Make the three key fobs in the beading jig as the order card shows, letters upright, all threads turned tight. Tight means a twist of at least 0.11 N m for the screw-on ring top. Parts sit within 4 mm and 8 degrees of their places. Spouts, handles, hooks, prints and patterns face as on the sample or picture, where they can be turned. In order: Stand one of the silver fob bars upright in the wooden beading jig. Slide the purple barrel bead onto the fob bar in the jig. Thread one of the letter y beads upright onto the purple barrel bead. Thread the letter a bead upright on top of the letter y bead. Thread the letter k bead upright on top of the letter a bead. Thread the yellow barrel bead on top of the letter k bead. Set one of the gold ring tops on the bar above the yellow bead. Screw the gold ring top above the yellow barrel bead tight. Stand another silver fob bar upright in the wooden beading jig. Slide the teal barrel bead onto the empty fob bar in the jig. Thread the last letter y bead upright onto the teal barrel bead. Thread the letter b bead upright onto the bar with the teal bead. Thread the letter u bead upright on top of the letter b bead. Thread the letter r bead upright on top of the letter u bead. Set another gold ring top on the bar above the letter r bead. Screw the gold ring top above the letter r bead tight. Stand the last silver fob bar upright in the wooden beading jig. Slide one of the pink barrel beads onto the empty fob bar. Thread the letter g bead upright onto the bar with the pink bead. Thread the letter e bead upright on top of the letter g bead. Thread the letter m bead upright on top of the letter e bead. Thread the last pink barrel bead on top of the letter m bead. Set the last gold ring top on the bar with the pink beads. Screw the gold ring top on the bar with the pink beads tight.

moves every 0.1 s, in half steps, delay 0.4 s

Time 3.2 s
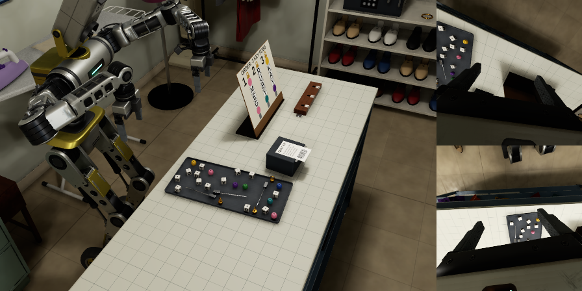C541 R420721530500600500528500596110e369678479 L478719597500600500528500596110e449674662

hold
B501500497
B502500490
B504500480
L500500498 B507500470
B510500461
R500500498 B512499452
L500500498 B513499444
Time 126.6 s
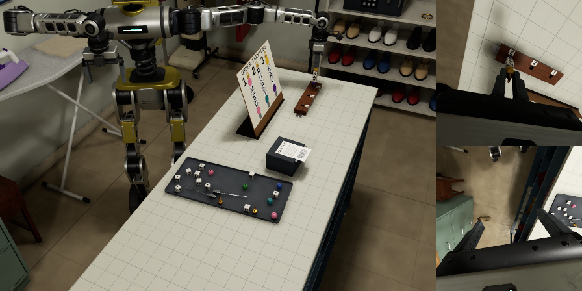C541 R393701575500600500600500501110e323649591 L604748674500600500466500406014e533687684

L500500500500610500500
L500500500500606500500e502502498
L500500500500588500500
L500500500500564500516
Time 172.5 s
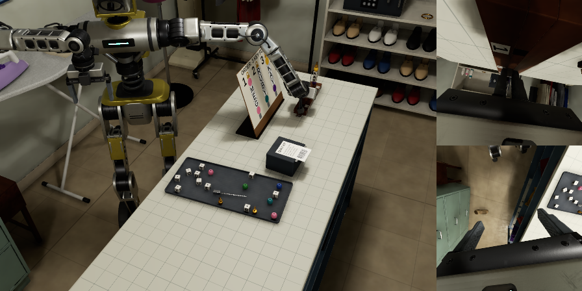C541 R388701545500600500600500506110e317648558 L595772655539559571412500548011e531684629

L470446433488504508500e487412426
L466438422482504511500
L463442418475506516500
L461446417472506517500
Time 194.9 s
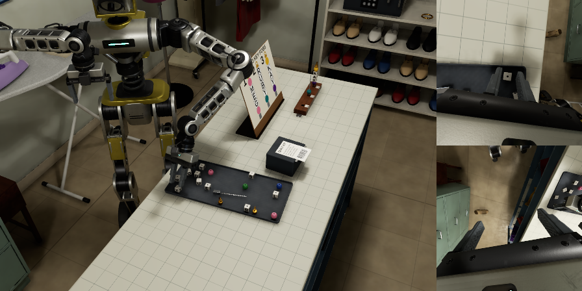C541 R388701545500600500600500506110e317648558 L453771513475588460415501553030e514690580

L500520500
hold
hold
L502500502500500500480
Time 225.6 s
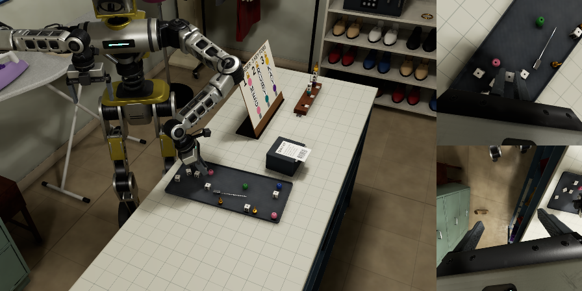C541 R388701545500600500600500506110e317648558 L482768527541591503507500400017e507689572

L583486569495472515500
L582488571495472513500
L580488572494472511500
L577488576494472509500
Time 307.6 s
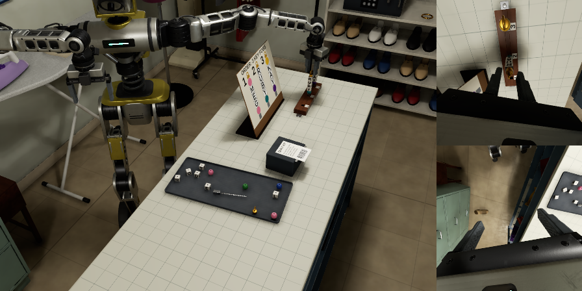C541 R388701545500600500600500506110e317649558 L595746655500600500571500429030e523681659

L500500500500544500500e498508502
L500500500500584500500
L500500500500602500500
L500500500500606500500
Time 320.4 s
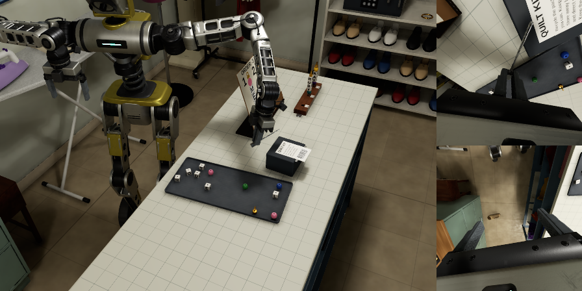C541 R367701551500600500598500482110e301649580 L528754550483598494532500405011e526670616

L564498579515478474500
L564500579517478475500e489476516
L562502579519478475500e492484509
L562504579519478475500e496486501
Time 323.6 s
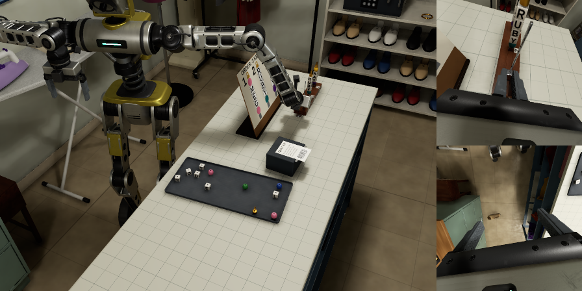C541 R367701551500600500598500482110e301649580 L585770636539557572588500453011e527677605

L502510500
L500502500
hold
hold
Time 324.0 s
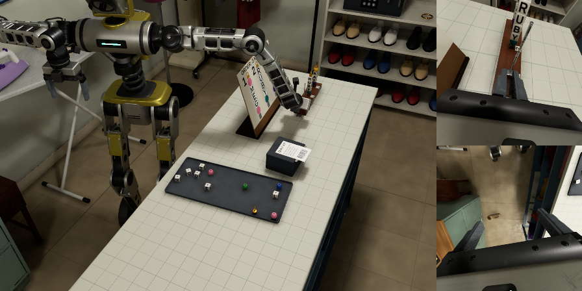C541 R367701551500600500598500482110e301649580 L585772636539557572588500453011e526679603

L500502500500500500519
hold
hold
hold
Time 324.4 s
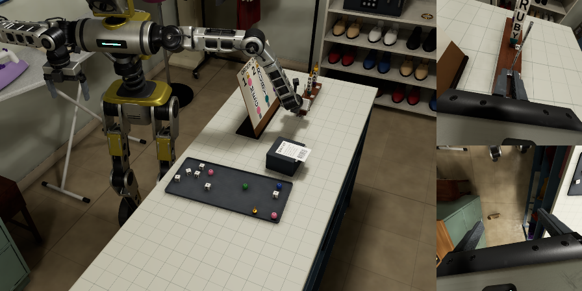C541 R367701551500600500598500482110e301649580 L585773636539557573588500453011e526680602

L498502500
L492494488
L485482473
L476470447
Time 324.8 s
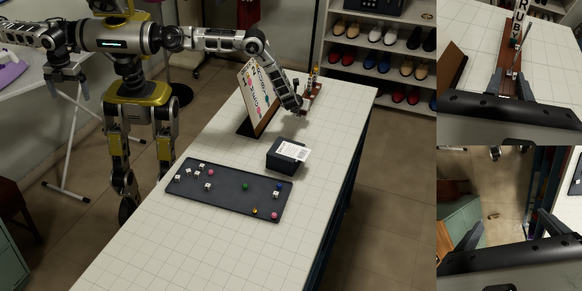C541 R367701551500600500598500482110e301649580 L585773636539557572588500453030e526680602

L466466422502498498500
L463470405
L462476401502498498500
L458480400500500500500
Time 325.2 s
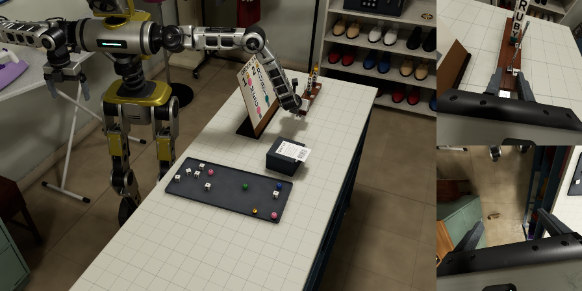C541 R367701551500600500598500482110e301649580 L583770632539557572588500453030e527678604

L452478399495504503500
L447474402491506506500
L444470408488508508500
L441472412486512508500
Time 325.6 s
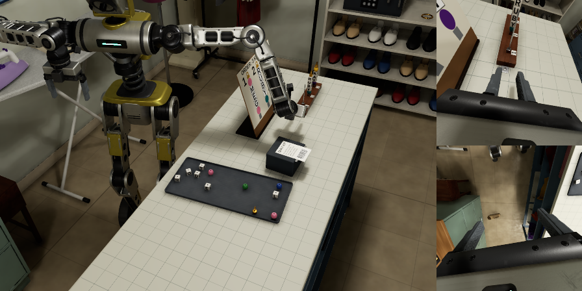C541 R367701551500600500598500482110e301649580 L575764611539556573589499454030e527675605

L435474412484516509500
L429476415481518513500
L426478419481520515500
L421482422483524515500
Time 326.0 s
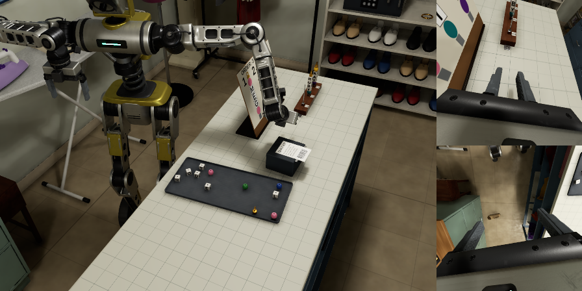C541 R367701551500600500598500482110e301649580 L563758590540563567586500449030e526675605

L416488425485526515500
L412496428485528515500
L407502432487532516500
L404510435489534514500
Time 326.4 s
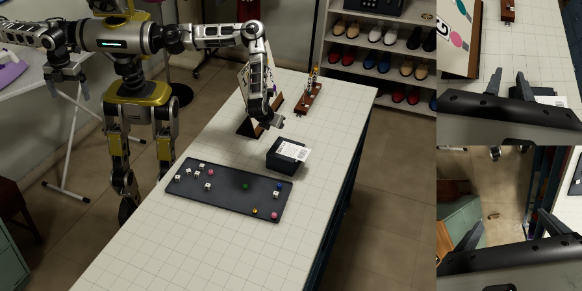C541 R367701551500600500598500482110e301649580 L548753572542575551577500437030e526674605

L406516439492534513500
L405526445494536511500
L404532447494536509500
L405540452497536506500
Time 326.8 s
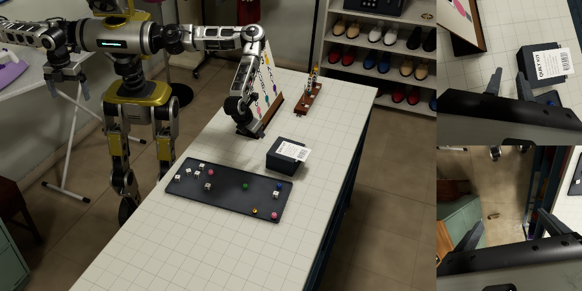C541 R367701551500600500598500482110e301649580 L528752556543584533561500421030e526676602

L407544456499536504500e472540434
L411550463500536502500e466542434
L419548464498534498500
L437542476500526498500
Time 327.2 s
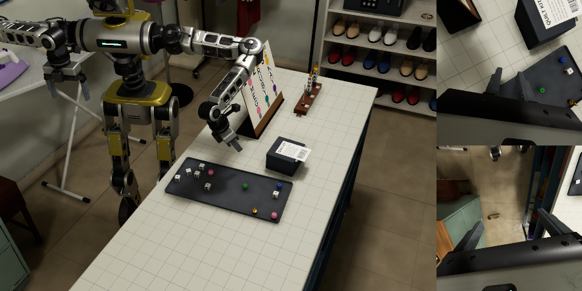C541 R367701551500600500598500482110e301649580 L507758544543588517538500407030e524684592

L461526482500518500500
L481512492500508500500
L494504499
hold
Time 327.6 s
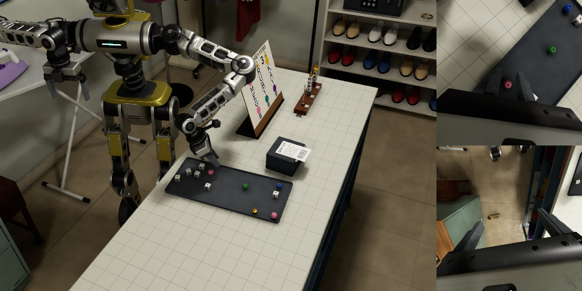C541 R367701551500600500598500482110e301649580 L489768536547588506513500401030e517694578

hold
hold
hold
L500516500
L502530498
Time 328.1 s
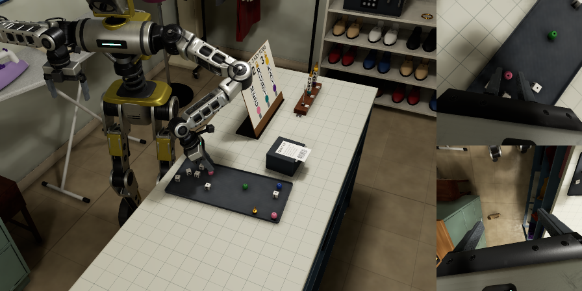C541 R367701551500600500598500482110e301649580 L485771535547588503507500400030e513698574

L502534498
L500530500
L500520502
hold
hold
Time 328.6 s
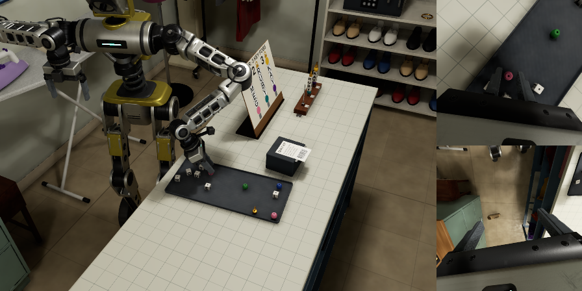C541 R367701551500600500598500482110e301649580 L485774535547588503508500400030e513699574

L500500500500500500482
hold
hold
hold
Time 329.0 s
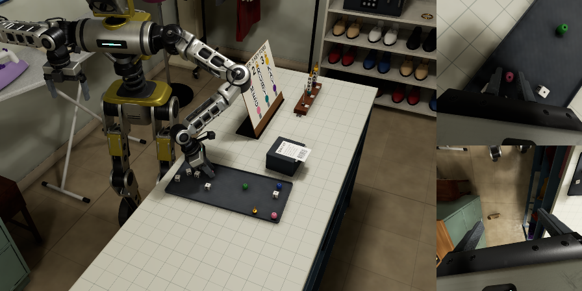C541 R367701551500600500598500482110e301649580 L485778535547588503508500400030e512701573

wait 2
L498484498
L502466500
L515444509500496500500
L531428520500490498500
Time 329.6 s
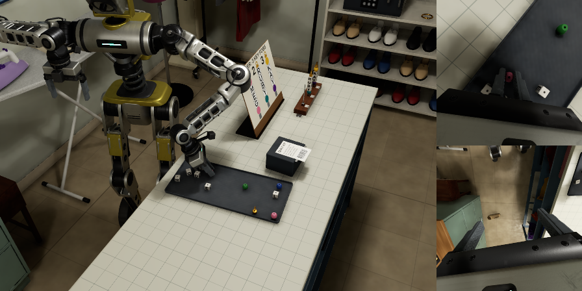C541 R367701551500600500598500482110e301649580 L485778535547588503508500400018e512701573

L551426534500482498500
L565434545500476498500
L573444553502472498500
L577450557503472496500
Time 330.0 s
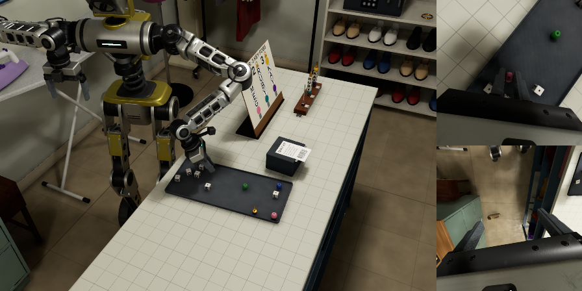C541 R367701551500600500598500482110e301649580 L487772535547588504508500400018e514698575

L576458561503474496500
L576464563501474496500
L577470565501474496500
L578474570502474498500
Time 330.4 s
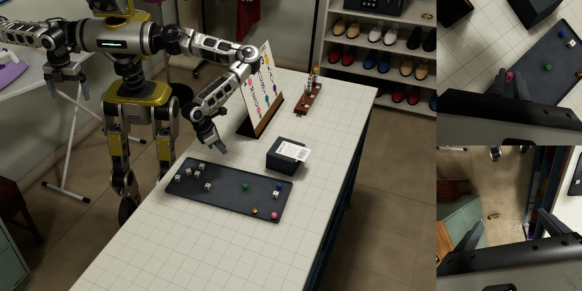C541 R367701551500600500598500482110e301649580 L500757544547588512525500403018e522687587

L578478572502474498500e501458580
L576482571500474498500
L574486573500476498500
L575488575502476498500
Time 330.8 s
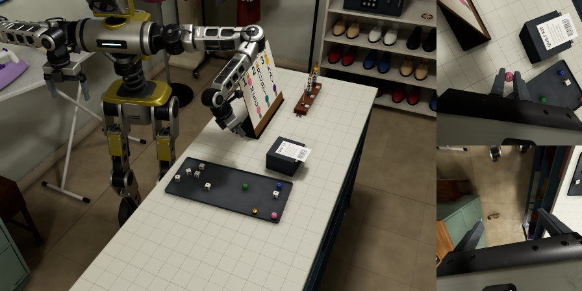C541 R367701551500600500598500482110e301649580 L516749558546586521543499410018e526676604

L573492575502476498500
L573494575500478498500e484478554
L573496575500480498500
L571496577500480500500
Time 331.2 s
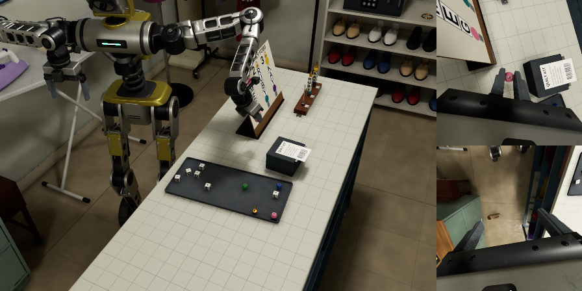C541 R367701551500600500598500482110e301649580 L533745574541586531560500420018e526666621

L569498578500480500500
L569500578500480500500e487494534
L569502578498482502500
L567504578498484502500
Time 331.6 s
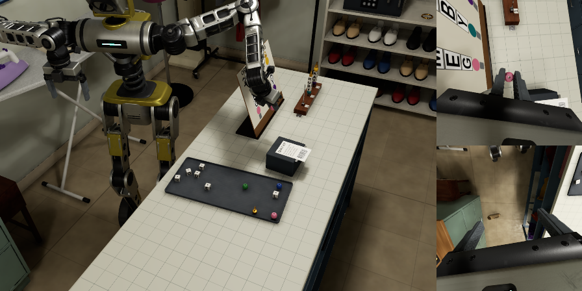C541 R367701551500600500598500482110e301649580 L549743591536585538573500431018e522661632

L566504580498484502500
L564504579498484502500e494512519
L562504579496486501500e496518520
L557504574496490501500e499520514
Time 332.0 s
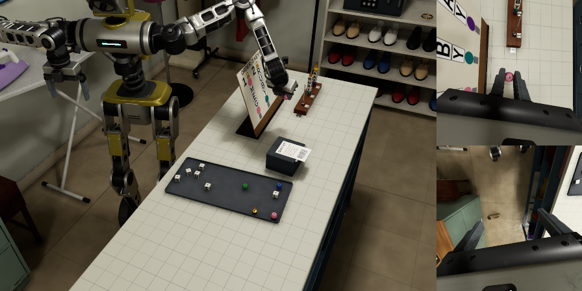C541 R367701551500600500598500482110e301649580 L564743608529586542582500443018e519659639

L542502557496492501500e500518510
L526502535
L511500516
L503500505
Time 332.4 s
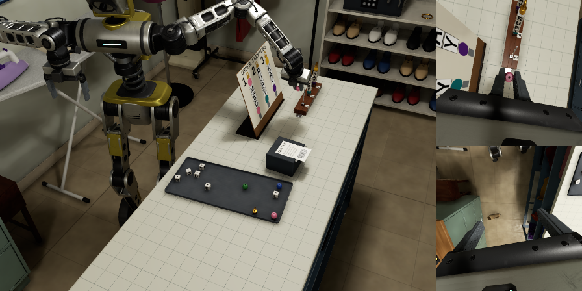C541 R367701551500600500598500482110e301649580 L578744625523587543588500453018e518661643

hold
hold
L508500512500498500500
L514502525
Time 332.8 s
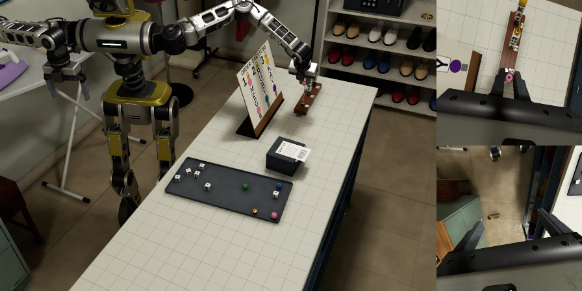C541 R367701551500600500598500482110e301649580 L584745634521588542590500456018e518664645

L511506518
L503510507
L500520500
L500534500
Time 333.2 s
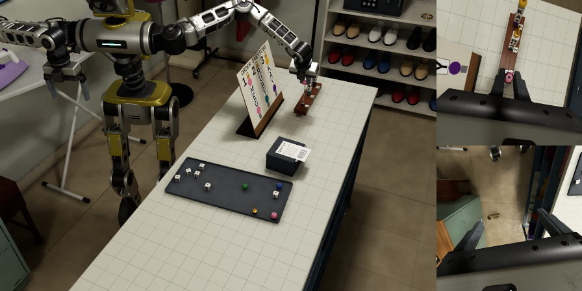C541 R367701551500600500598500482110e301649580 L585745636521588543590500457018e518664645

L500556498
L500572500
L500578498e514546482
L500574500e511548484
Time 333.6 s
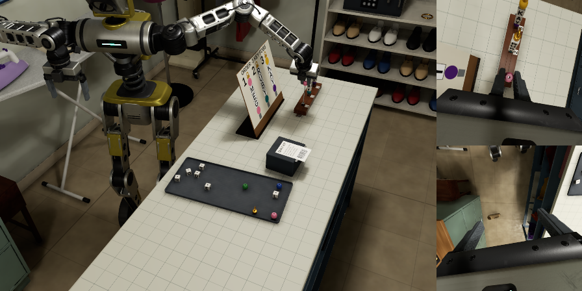C541 R367701551500600500598500482110e301649580 L586748638521588542590500457018e518666645

L500554500
L500534500
L498516500
hold
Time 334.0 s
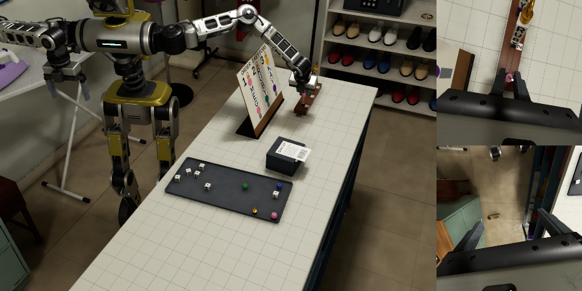C541 R367701551500600500598500482110e301649580 L586764638520588542590500457018e521673641

hold
hold
hold
L500500500500500500512
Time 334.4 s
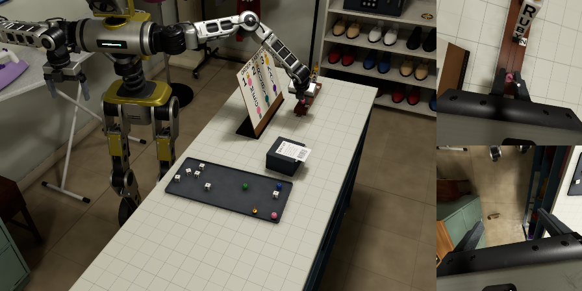C541 R367701551500600500598500482110e301649580 L586770638521588542590500457018e522679639

hold
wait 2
L497494493
L492484480
L483474460498504500500
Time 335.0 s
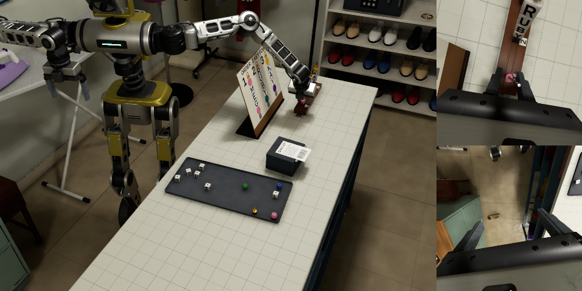C541 R367701551500600500598500482110e301649580 L586770638521588542590500457030e522679639

L473466436498512502500
L472466421495522505500e497476504
L477474416491530506500
L479482419491534506493
